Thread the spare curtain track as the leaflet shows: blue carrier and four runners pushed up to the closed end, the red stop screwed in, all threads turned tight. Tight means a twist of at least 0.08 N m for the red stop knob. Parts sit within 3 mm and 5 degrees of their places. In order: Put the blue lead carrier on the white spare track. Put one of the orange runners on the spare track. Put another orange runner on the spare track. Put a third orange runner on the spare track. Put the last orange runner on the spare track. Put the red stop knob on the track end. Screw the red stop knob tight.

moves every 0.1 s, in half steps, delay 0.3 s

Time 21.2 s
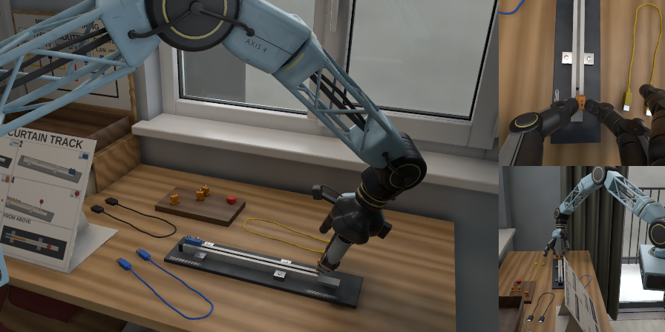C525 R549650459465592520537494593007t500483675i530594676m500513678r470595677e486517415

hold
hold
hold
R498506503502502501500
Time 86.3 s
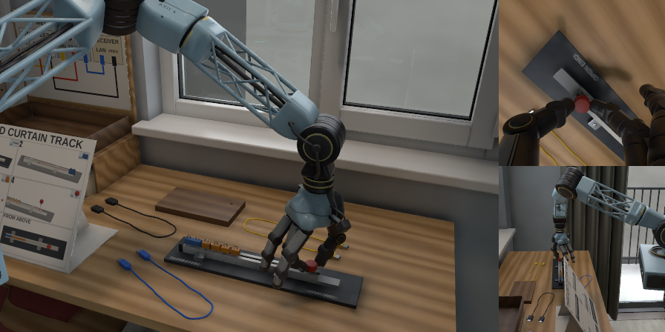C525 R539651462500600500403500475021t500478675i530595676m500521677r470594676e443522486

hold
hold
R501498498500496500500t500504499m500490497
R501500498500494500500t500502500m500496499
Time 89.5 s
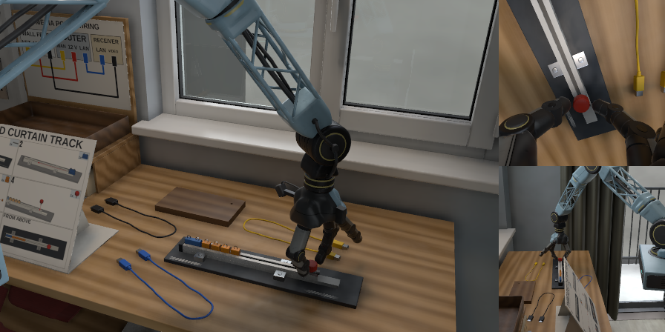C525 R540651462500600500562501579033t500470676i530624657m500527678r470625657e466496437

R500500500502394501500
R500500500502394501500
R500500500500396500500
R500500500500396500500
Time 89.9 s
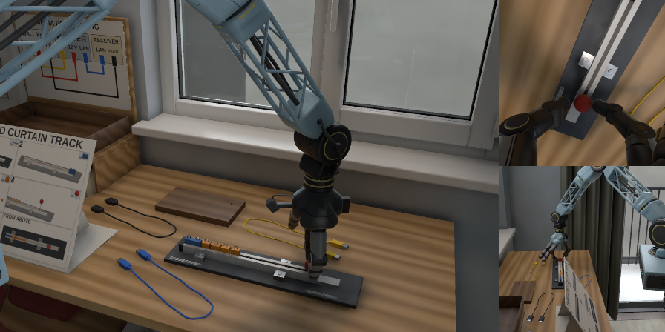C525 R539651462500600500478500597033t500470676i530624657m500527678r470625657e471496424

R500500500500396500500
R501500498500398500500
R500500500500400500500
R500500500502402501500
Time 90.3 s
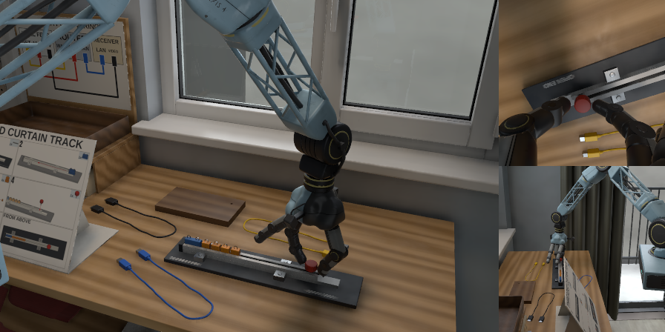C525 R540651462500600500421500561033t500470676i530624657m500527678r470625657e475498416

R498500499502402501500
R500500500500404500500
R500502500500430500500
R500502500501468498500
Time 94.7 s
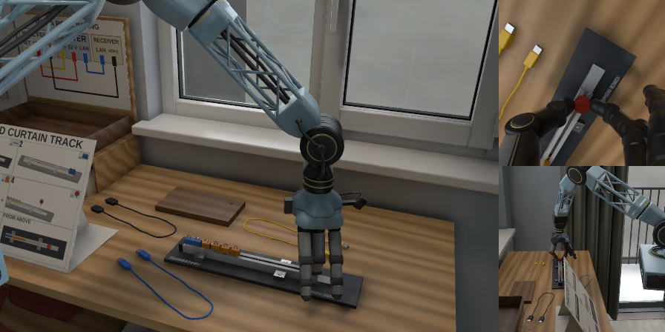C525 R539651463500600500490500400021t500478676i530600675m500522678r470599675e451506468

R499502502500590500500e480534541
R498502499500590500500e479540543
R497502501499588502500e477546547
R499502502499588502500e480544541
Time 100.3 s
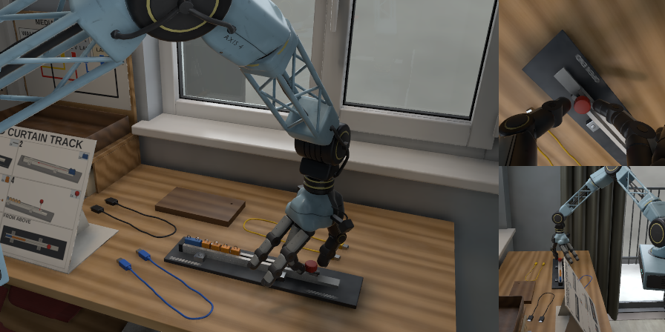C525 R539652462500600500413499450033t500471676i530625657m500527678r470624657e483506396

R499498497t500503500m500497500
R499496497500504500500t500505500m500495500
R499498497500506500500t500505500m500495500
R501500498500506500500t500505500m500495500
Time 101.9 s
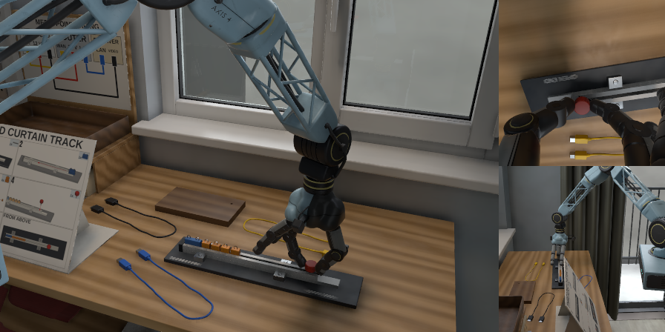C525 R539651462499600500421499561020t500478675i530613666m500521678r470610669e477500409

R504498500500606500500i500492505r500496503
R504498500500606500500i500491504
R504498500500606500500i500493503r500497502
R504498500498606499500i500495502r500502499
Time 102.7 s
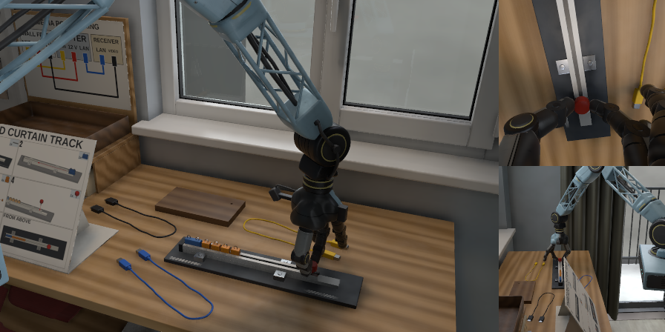C525 R539651463499600500561500580020t500477676i530595676m500521678r470605672e469496431

R502500497500606500500
R502500497500606500500
R501500498497604501500
R499500497497602501500
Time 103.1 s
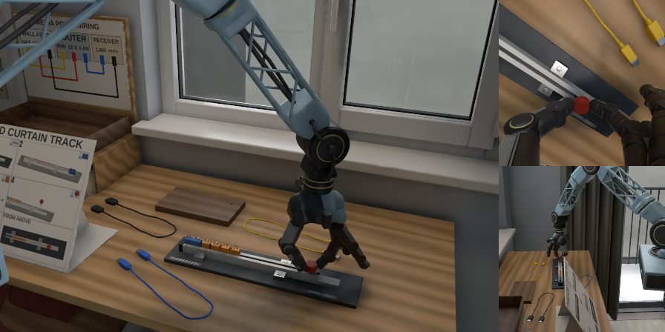C525 R539651463500600501599500513020t500477676i530595676m500520678r470607671e464496441

R499500497500602500500
R499500497500602500500
R498500499500600500500
R498500499500598500500
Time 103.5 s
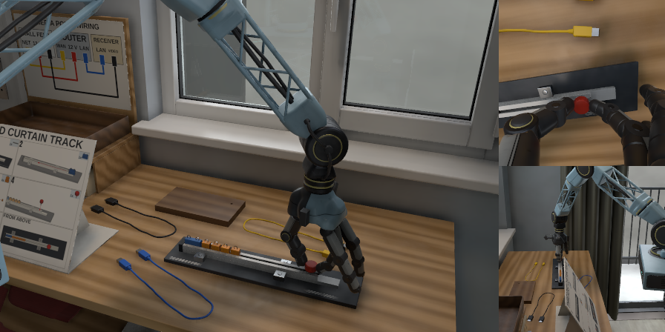C525 R539651462500600500573500432020t500477676i530595676m500520678r470607671e458499454

R498500499500596500500
R498500499499596502500
R497500501499596502500
R499500502500594500500
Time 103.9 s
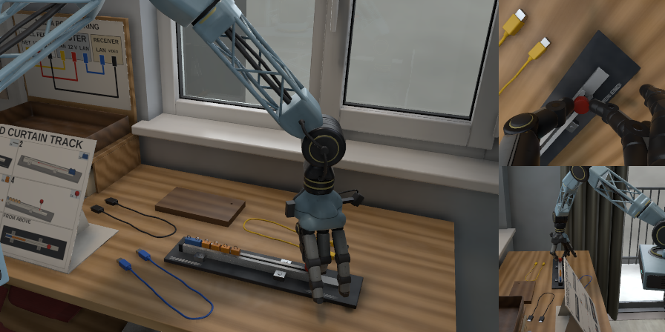C525 R540651462500600501517501401020t500477676i530595676m500520678r470607671e455502461

R499500502500592500500
R499500502500592500500
R499500502499592502500
R499500502499590502500e473548556
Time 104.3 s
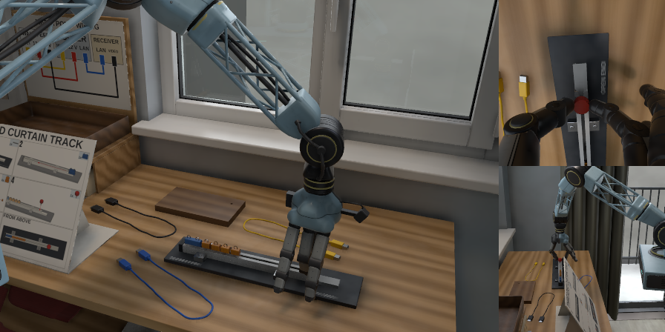C525 R539651462500600500448500415020t500477676i530595676m500520678r470607671e451507469

R499502502500588500500e464572576
R501500503500586500500e469566563
R501500503500558500500
R501500503500522500500
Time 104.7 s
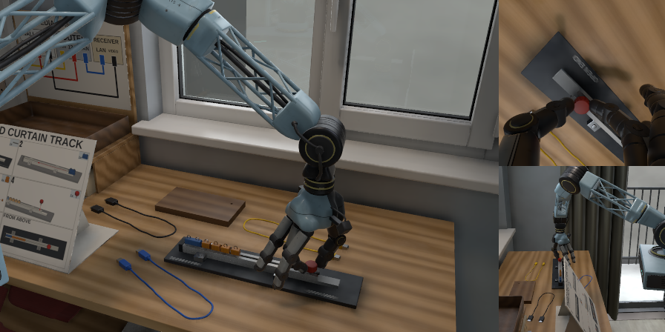C525 R539651462500600500403500475020t500477676i530595676m500520678r470607671e445518483

R501500503
hold
Rt500506498m500490497
Rt500502499m500496499
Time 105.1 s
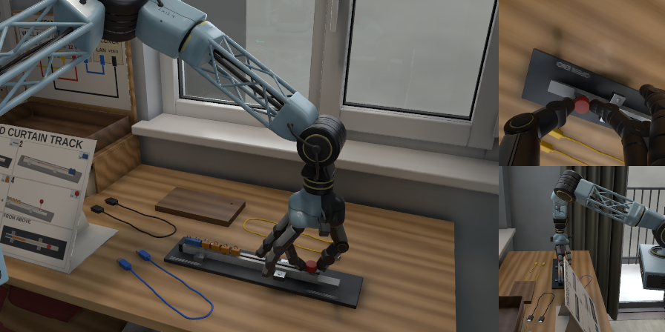C525 R539651462500600500400500501020t500477676i530595676m500521678r470607671e443523487

R501502505500494500500t500499500m500501500
R501502505500492500500
R501502503500488500500t500499500
R500500500500464500500t500499500m500500499
R501500498500432500500t500497500m500502500
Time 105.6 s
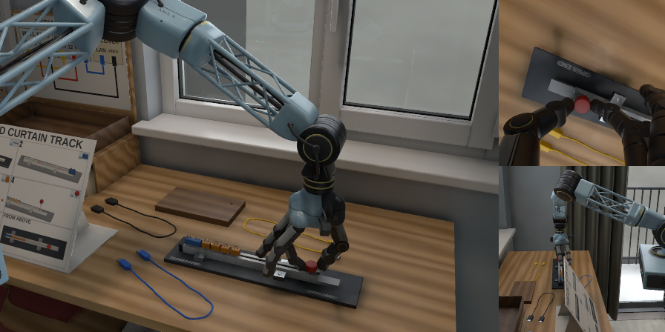C525 R539651463500600500400500499023t500477676i530595676m500523678r470607671e443523487

R501500498500414500500t500495500m500505500e520460463
R499500497500410500500t500496500e533436434
R500498500501408498500i500505498r500503498e533436429
R502496501501408498500i500517491m500501500r500509494
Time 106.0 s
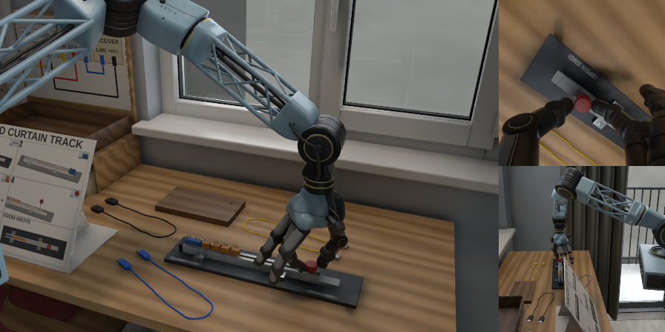C525 R539652463499600500406499465026t500475676i530595676m500524678r470607671e444520485

R499498502500408500500t500499500i500520489r500512491
R499498502500408500500i500519488m500499500r500510492
R499498497500406500500i500515489r500509493
R500500500500404500500i500510492r500508493
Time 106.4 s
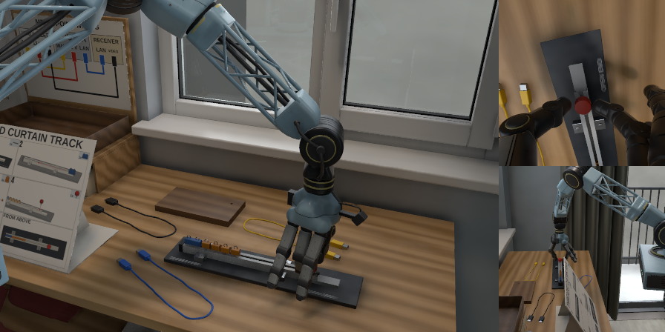C525 R540652463500600500458500409033t500472676i530608669m500528678r470613666e451508470

R500500500500404500500r500508493
R501500498500404500500i500503497r500505496
R498498499500402500500r500504497
R500500500500400500500
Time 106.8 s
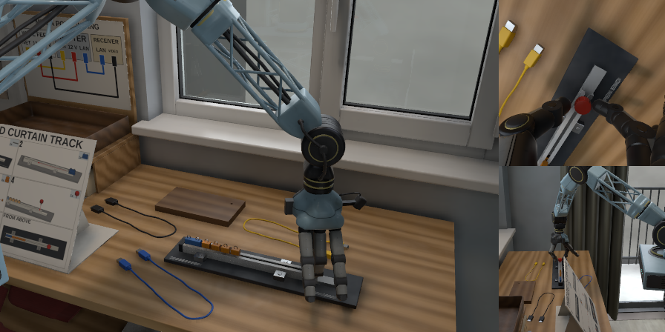C525 R540652463500600499519499402033t500471676i530622659m500527678r470620661e454504464

R500498500502400501500i500501499r500501499
R500498500502400501500
R498500499500398500500
R498500499500396500500
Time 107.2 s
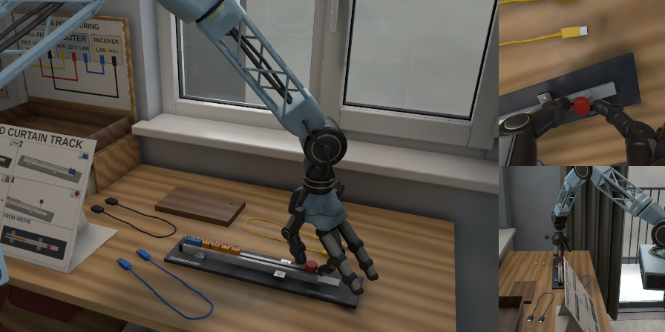C525 R540652463500600500586500449033t500471676i530624657m500527678r470624657e460499452

R500498500500394500500
R501498498500394500500
R500500500502396501500
R500500500502396501500
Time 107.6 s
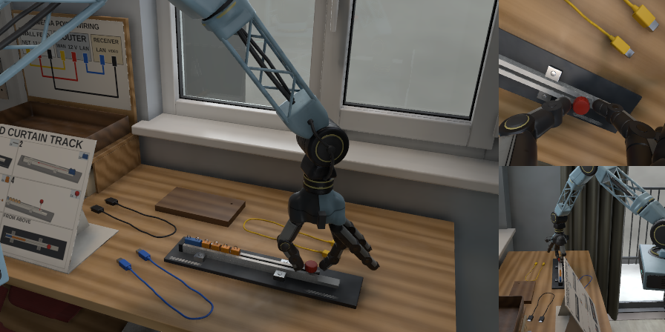C525 R540652463500600499597500524033t500471676i530624657m500527678r470623658e464497442

R501500498500394500500
R498500499500394500500
R498500499500396500500
R501500498500396500500
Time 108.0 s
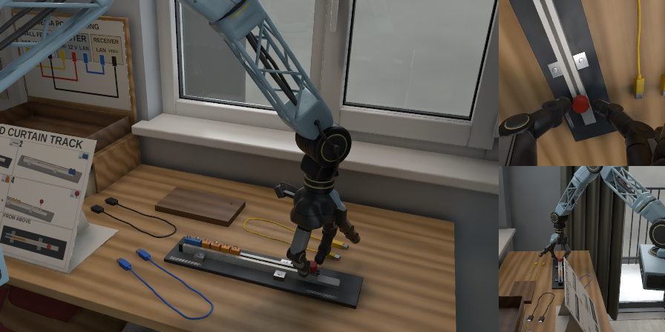C525 R540652463500600500559500581033t500471676i530624657m500527678r470623658e468496433

R500500500500394500500
R500500500500396500500
R500500500500398500500
R500500500500400500500
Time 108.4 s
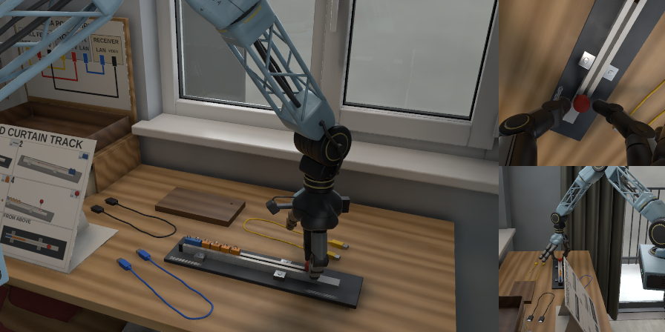C525 R540652463500600499484500599033t500471676i530624657m500527678r470623658e472497423

R500500500502400501500
R499500497502400501500
R501500498500402500500
R500500500500404500500
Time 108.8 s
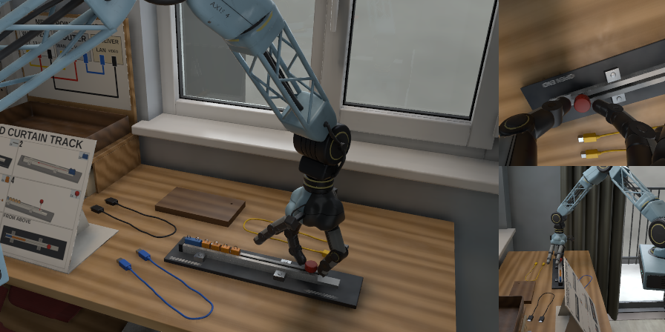C525 R539651463500600500414500551033t500471676i530624657m500527678r470623658e477500410

R499500502500404500500
R500502500500404500500
R500500500500430500500
R500500500500468500500
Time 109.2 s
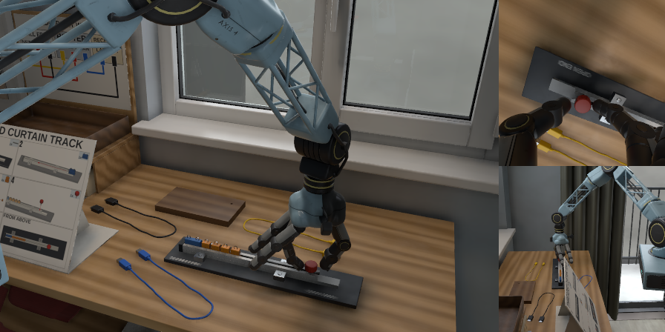C525 R540652463500600499402499480033t500471676i530624657m500527678r470623658e481504401

hold
hold
hold
R498500499502504501500t500504500m500496500
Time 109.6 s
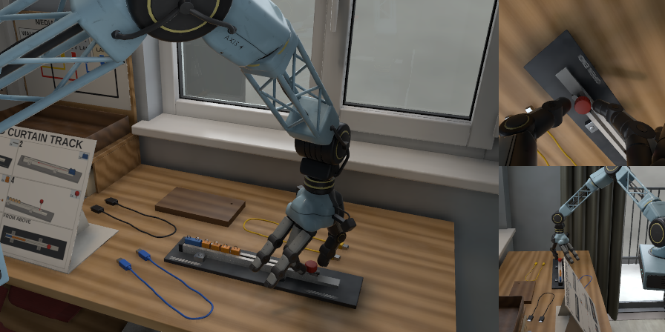C525 R540652463500600499414499450033t500471676i530624657m500527678r470623658e483506397

R497500498502506501500t500505500m500495500
R498500496500506500500m500495500
Rt500505500m500495500
R500498500500504500500t500505500m500495500
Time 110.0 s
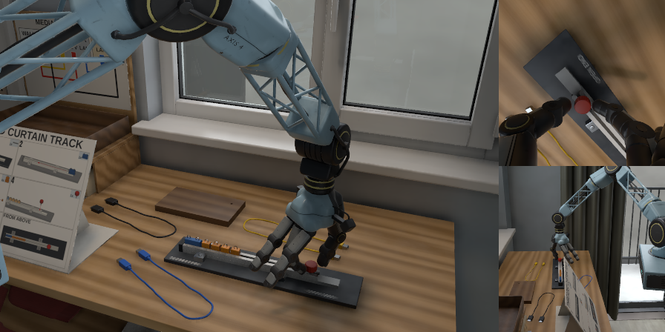C525 R539652462499600500412499452030t500472676i530624657m500525678r470623658e483506396

R500500500500512500500t500502499m500496499
R500500500500544500500t500507498i500495504m500489496r500499501
R499500502500576500500t500511495i500493506m500481492r500495505
R500500500500594500500t500513495i500493506m500480491r500491507
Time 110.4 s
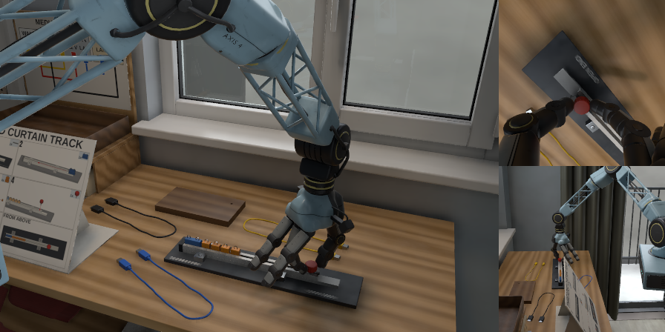C525 R539651462499600500411500455022t500476676i530624657m500522679r470623658e483506396

R500498500500600500500t500513495i500492506m500479491r500491507
R501498503500602500500i500492506m500479492r500492506
R502498501500600500500i500492506r500492505
R502498501498600499500i500492505r500492505
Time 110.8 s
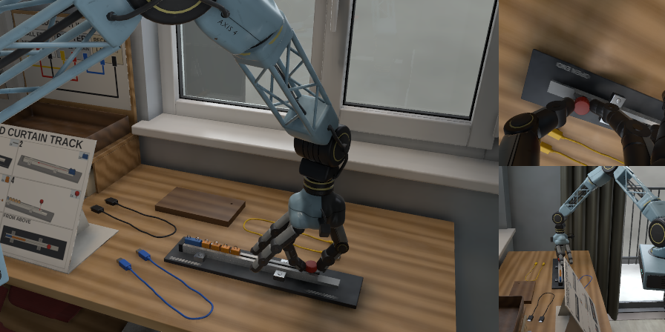C525 R539652462499600500402499520020t500478675i530617663m500520678r470616664e479501405

R502498501498600499500i500492505r500492505
R503498502500602500500i500492505r500492505
R503498502500604500500i500492505r500492504
R504498500500606500500i500492504r500495502
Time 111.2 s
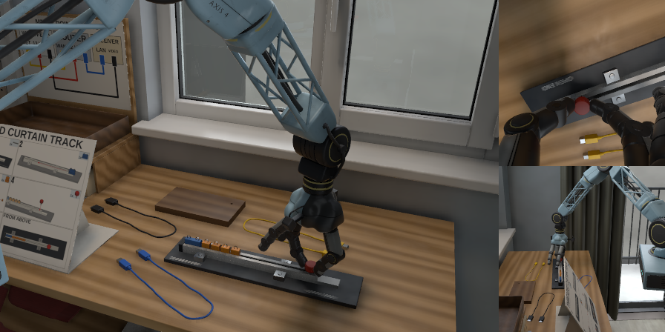C525 R539652462500600500442500582019t500478675i530607670m500520678r470606671e475498416

R504498500500606500500
R503498499500606500500r500496502
R503498499498606499500i500497501r500496502
R504498498498606499500
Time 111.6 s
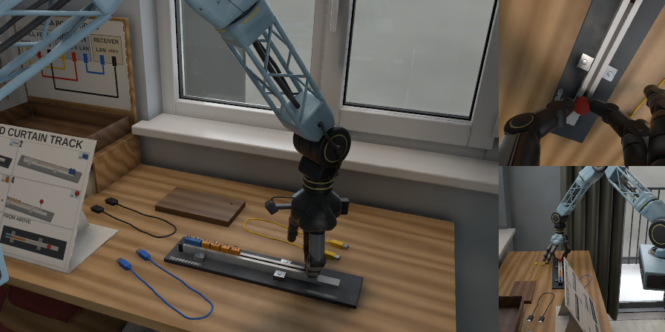C525 R539652462499600500517500598019t500478675i530598675m500520678r470599674e471496426

R504498498500606500500
R504498498500606500500
R504498498499606502500
R502498497499604502500
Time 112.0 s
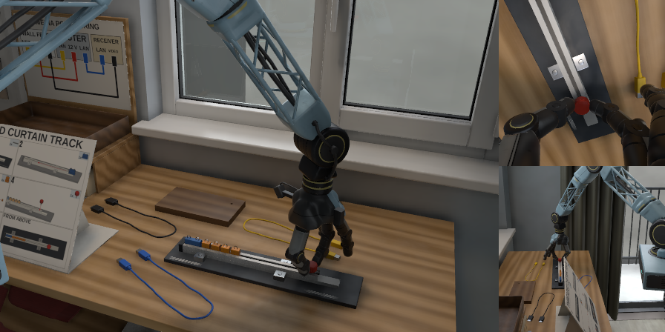C525 R539652463500600500583500556019t500478675i530595676m500520678r470595676e466496436

R500498496500604500500
R499498497498604499500
R499498497497604501500
R499498497499602502500
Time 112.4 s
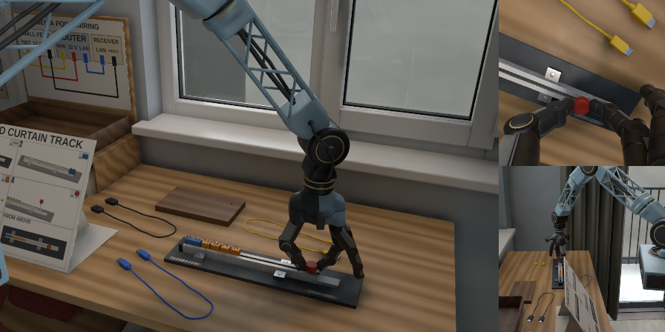C525 R539652463500600501598500481019t500477675i530595676m500520678r470595676e462497447

R499500497500600500500
R498500499500600500500
R498498499500598500500
R498500499499596502500
